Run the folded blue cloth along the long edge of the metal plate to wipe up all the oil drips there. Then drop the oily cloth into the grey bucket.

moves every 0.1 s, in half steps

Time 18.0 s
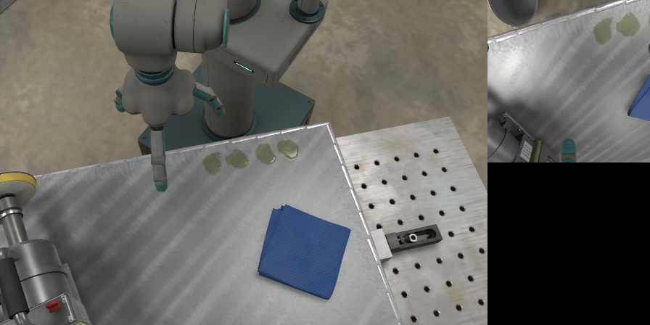C563 R473693365500600500584500446184t500394679i591553679m409553679e498595466

Rt500497499i498499500m502499500
Rt500488494i495497501m505497501
Ri482490506m518490506
Ri482490505m518490505
Ri482489504m518489504
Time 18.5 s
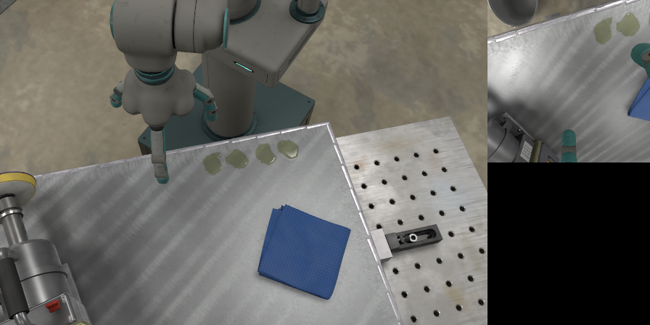C563 R473693365500600500584500446172t500383673i574543684m426543684e498595466

Ri482489503m518489503
Ri482489502m518489502
Ri483491501m517491501
Ri484491500m516491500
Rt500499500i486492500m514492500
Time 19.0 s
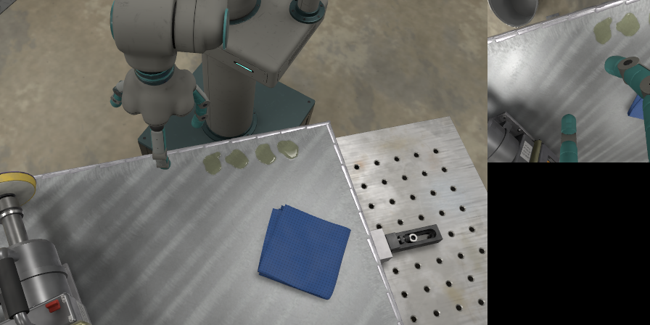C563 R473693365500600500584500446133t500382673i548528686m452528686e498595466

Rt500498499i487492500m513492500
Rt500497498i487493499m513493499
Rt500496499i487493499m513493499
Rt500498500i492495499m508495499
R512504492t500499499
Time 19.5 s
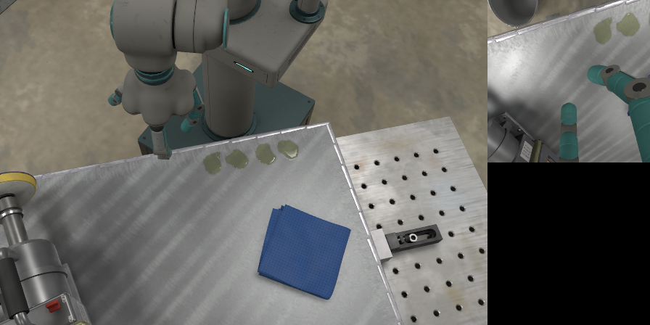C563 R473693365500600500584500446109t500378672i531518685m469518685e498595466

R531512480497498497500t500497498i495497499m505497499
R552522469497494494500t500496497
R571528457497492494500i495497499m505497499
R580532451496494493500i495497499m505497499
R582532450495494491500i495497499m505497499
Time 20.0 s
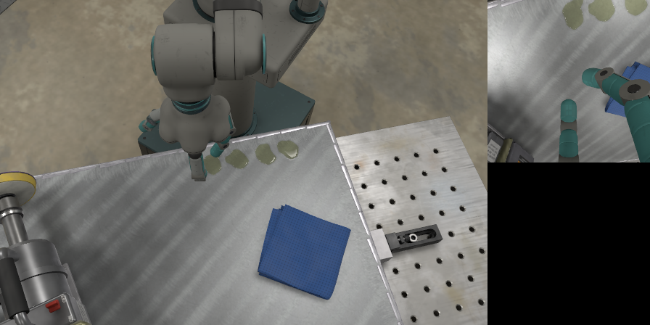C563 R491700355505600498587495451101t500374669i524514684m476514684e500597459

R582532450495492491500t500500501i495497499m505497499
R583532449495492491500t500501501i495497499m505497499
R583532449495492491500t500501500i495497498m505497498
R582532450495492491500t500501500i495497498m505497498
R580532451495494491500t500499499i495497498m505497498
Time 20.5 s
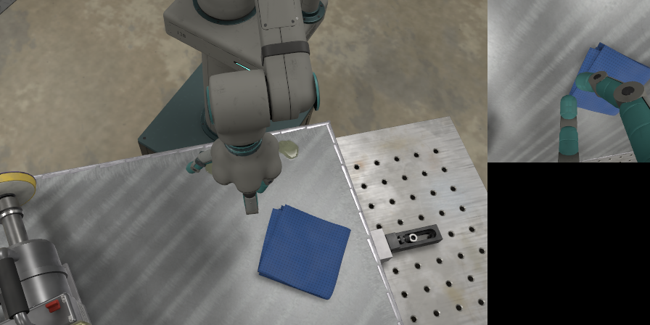C563 R511708342511599496589488457090t500375669i518510682m482510682e506602446

R577532451495494491500t500500501i496498499m504498499
R576532453493494490500i496498499m504498499
R571532457495494491500t500499500i496498499m504498499
R566530459496494493500i496497498m504497498
R561530460496494493500i496498498m504498498
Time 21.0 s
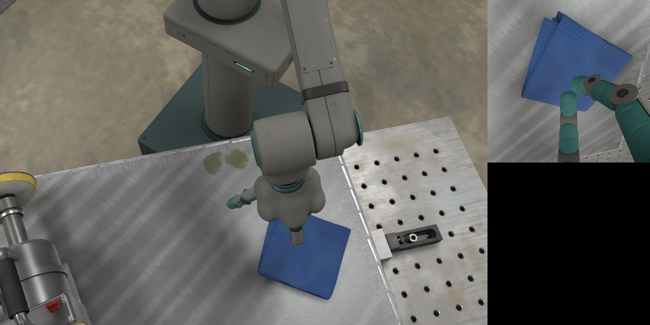C563 R534718329518598493591480463081t500374669i511506680m489506680e512610434

R551526467496496493500t500499499
R538520476496496496500t500499499
R522510485
R510504493497500497500t500501500
Rt500501500
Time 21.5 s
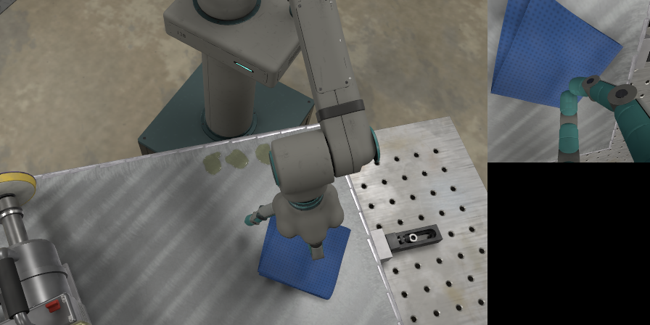C563 R541722324522597492591477466079t500374669i509505679m491505679e515614429

hold
Rt500501501
R503514500500498500500t500502502
R510536502500496500500t500501501
R511546503t500499499
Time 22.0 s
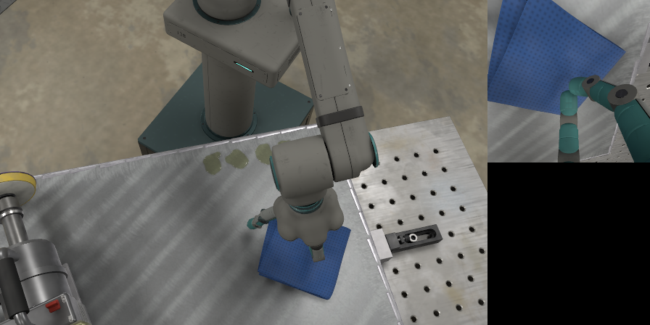C563 R542727324522597492592477467078t500376670i509505679m491505679e516615427

R506540500500498500500
R500530500t500498499
R500522500t500499500
R499516501
Rt500501501
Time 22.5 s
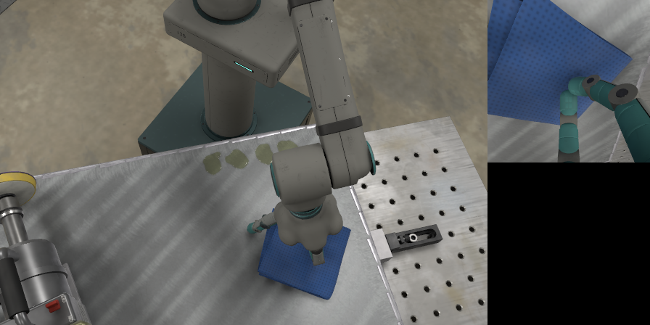C563 R543731324522597492592476468078t500373669i510505678m492505678e517617426

Rt500499500
Rt500499499
Rt500503501
Rt500525509i496498500m503498500
hold
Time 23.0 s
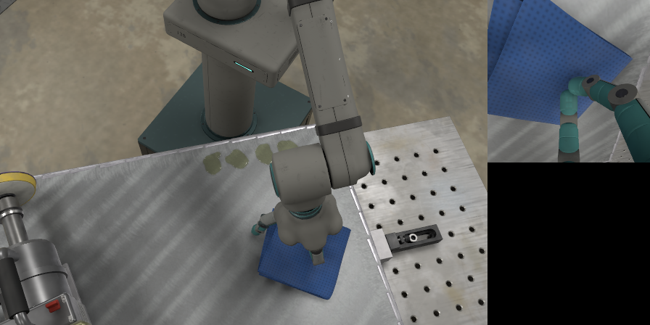C563 R543731324522597492592476468068t500388675i509505679m492505679e517617426

Rt500519506m503498500
Rt500519503i497499498m502498498
Rt500522504i493496495m506496495
Rt500524505i489493493m510493493
Rt500519504i489494494m510494494
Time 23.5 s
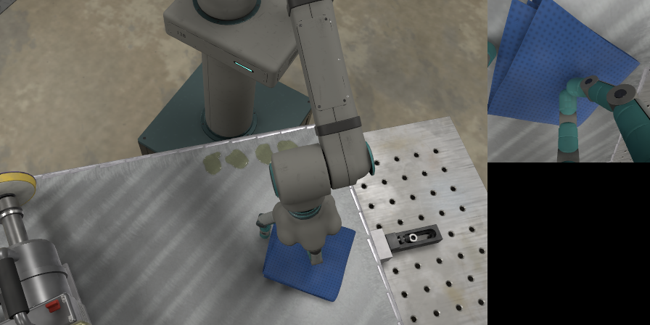C563 R542732324522597492592477468055t500404678i508503678m493503678e517617425

Rt500519502i486493494m514493494
Rt500518502i486493494
hold
R506516503503500506500t500515502i484494493m516494493
R507516502506500513500
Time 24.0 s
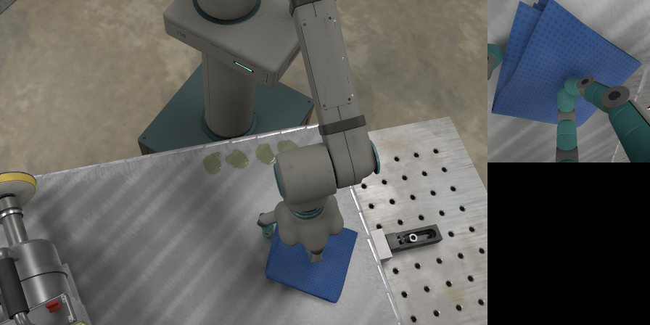C563 R542731324518598493593481468048t500412678i507500680m493500680e517617426

R508518503509500519500
R508518503509500522500m516495491
R508518503509500522500i484495491
R506518503509500522500
R506518503509500522500t500510501
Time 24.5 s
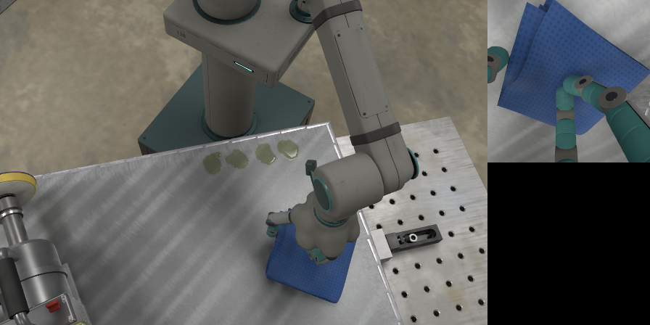C563 R543731323498600500594502467045t500417679i507499680m493498680e524622422

R506518503509500522500
R504518504510502523500t500512500
R504518504510502523500i484496491
R504518504510500523500
R503518503507500523500t500508500
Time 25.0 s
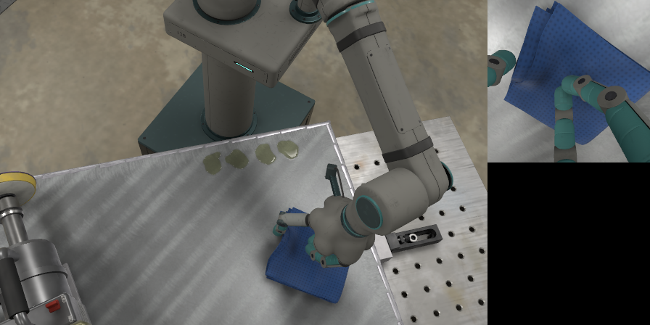C563 R544731323476597508591525468041t500424679i507497679m493496680e531631417

R501518504507500523500
R501516504510502523500
R501516504508502517500
Rt500503500
hold
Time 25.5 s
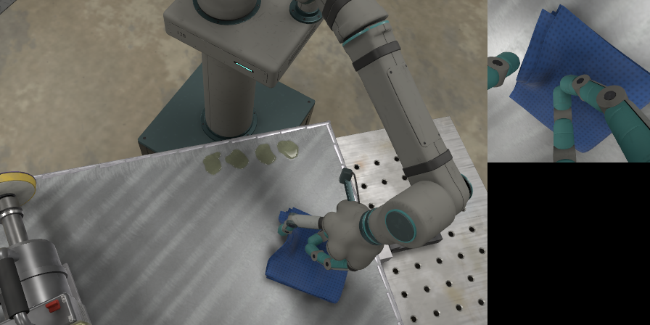C563 R544732323463592512587539469040t500428679i507495679m493495679e537640413

hold
R497512506504500504500t500505500i481498490m519498490
R498512504504500507500t500514499i473493482m527494482
R498510504t500518498i468490476m533491476
R498506504501502501500
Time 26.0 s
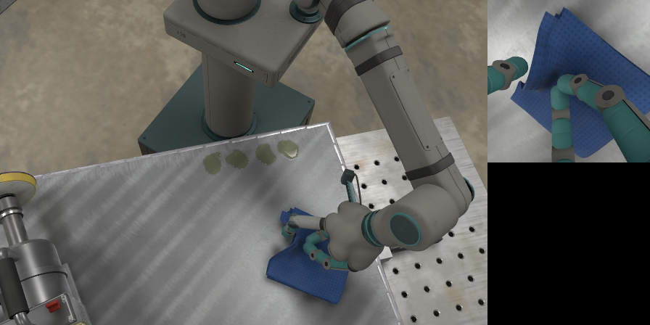C563 R544732324460591514586542470034t500442678i506492678m493491678e538642413

R499500501t500514498i472495478m529496478
R499498501t500510498i468494477m532494477
R499494501499500496500t500508499i468494478m532495478
R499494501498500491500
R497492500494500484500
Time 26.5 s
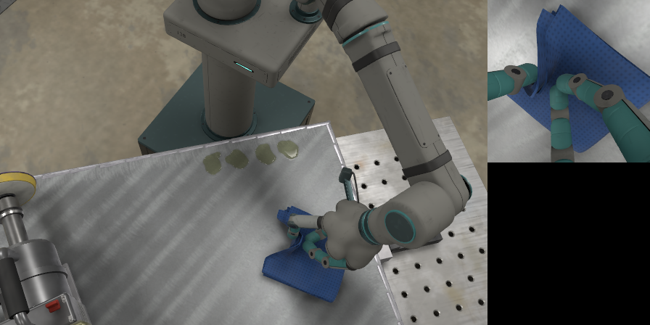C563 R544732324464592513587538469028t500452676i506491677m493490677e537640413

R496492501491500478500t500504499
R494492500490500474500
R496496501491500473500
R496498501491500476500
R494500503492500480500
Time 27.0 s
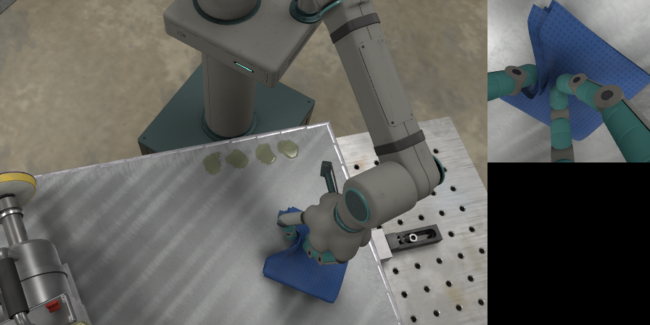C563 R544731324484599505593517467027t500453676i506491677m494490677e529628419

R497502503496500487500
hold
hold
R500498500
R500490500501500501500
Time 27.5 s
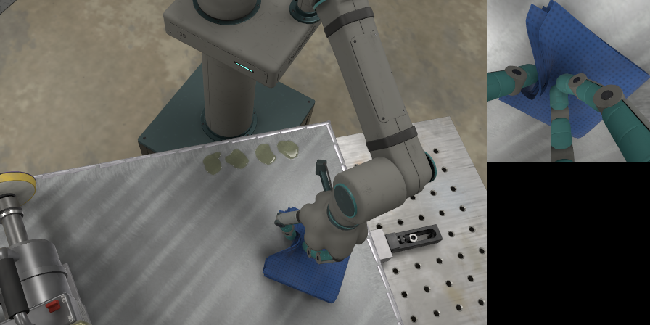C563 R543730324489599504594511467027t500453676i506491677m493490677e527625420

R500480500501500504500
R494472500501498504500
R458476498501494501500
R417486497500490500500
R400492499500488500500
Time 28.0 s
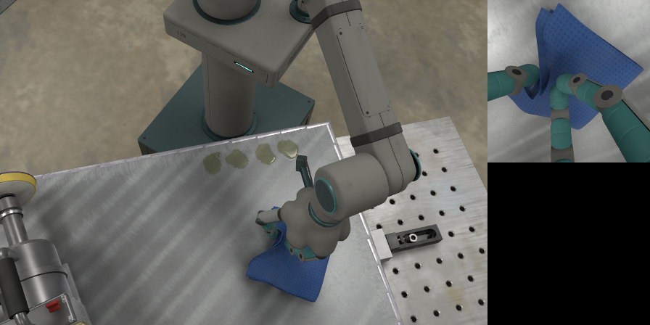C563 R531725324488599503595513472027t500453676i506491677m493490677e523623421

R400490499500488500500
R397490499500488500500
R397492499500486500500
R400490499500486500500
R400490499500488500500
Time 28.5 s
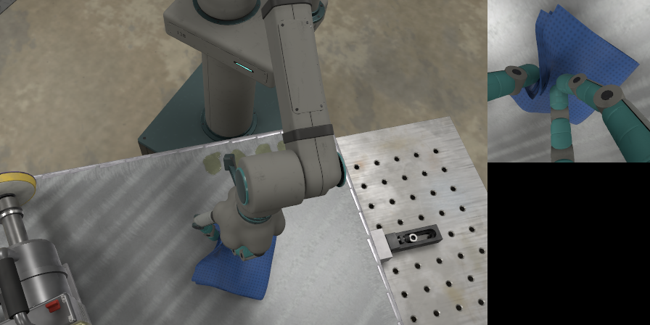C563 R503723323489599502598512484027t500453676i506491677m493490677e512618423

R398490501500488500500
R398492504500486500500
R403494515500484500500
R408496532500484500500
R420502554500482500500
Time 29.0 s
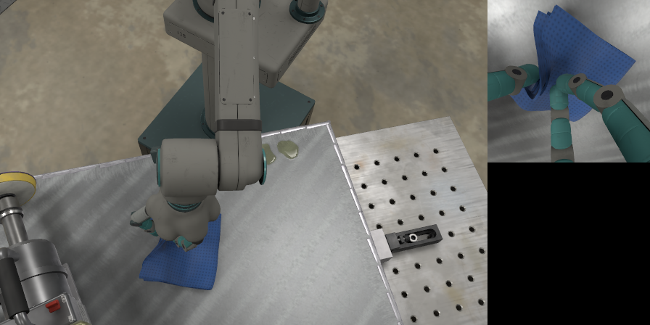C563 R479721327490599501599510497027t500453676i506491677m493490677e501614426

R436506572500480500500
R453512586500478500500
R466514593500480503500
R474516596500482503500
R477516591501484501500
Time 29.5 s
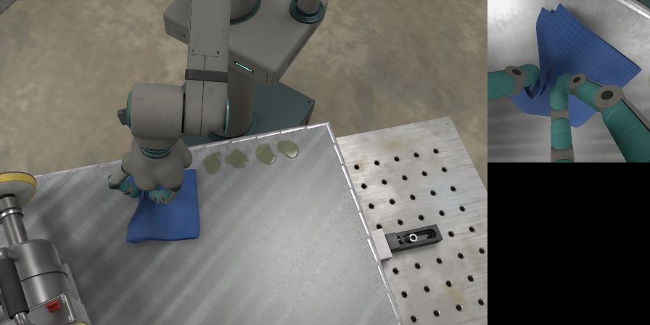C563 R465725353490599497598510518027t500453676i506491677m493490677e497604444

R481516580503490500500
R484518569503494500500
R489514550
R491510535
R496504517500500500500
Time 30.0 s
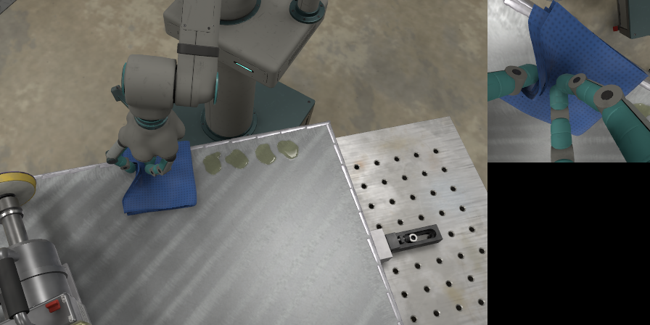C563 R462729367490599498597510522027t500453676i506491677m493490677e496601454

R500502506
hold
hold
R506504500
R513510505
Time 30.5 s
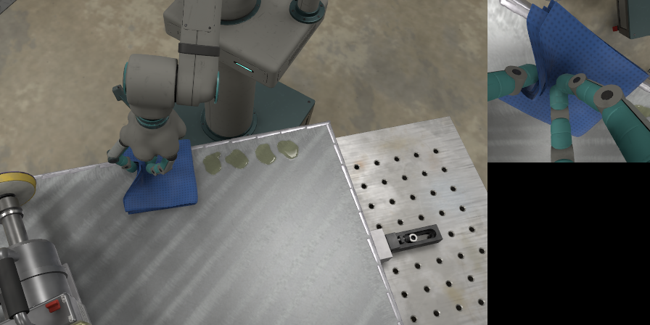C563 R462730367490599498597510522027t500453676i506491677m493490677e497601455

R524516508
R535518512
R549514515
R561510517
R568508519501500499500
